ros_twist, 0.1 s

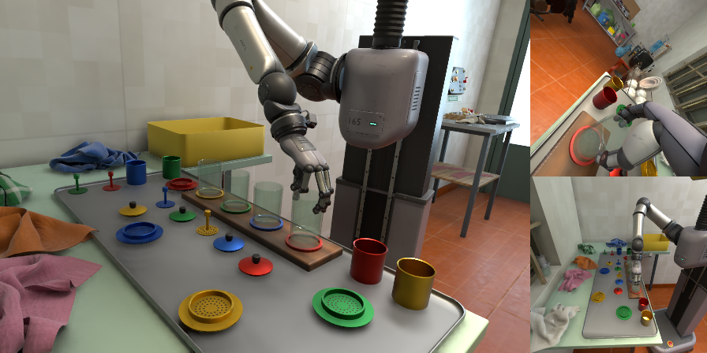R 389 16 104, 0 0 -100, 36 93 0, 51, tips 12 7 105, 20 71 105, 5 71 105, -8 36 47. Base. Camera 910 288 327, -78 -55 -30, -59 81 6

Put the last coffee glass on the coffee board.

twist: {linear: {x: 0.001, y: -0.001, z: -0.034}, angular: {x: 0.00, y: 0.00, z: 0.00}}
gripper: {position: 0.036}
thumb: {thumb_x: 0.000, thumb_y: 0.000, thumb_z: 0.000}
index: {index_x: 0.000, index_y: 0.000, index_z: 0.000}
middle: {middle_x: 0.000, middle_y: 0.000, middle_z: 0.000}
ring: {ring_x: 0.000, ring_y: 0.000, ring_z: 0.000}
cmd_vel: {linear: {x: 0.000, y: 0.000}, angular: {z: 0.00}}
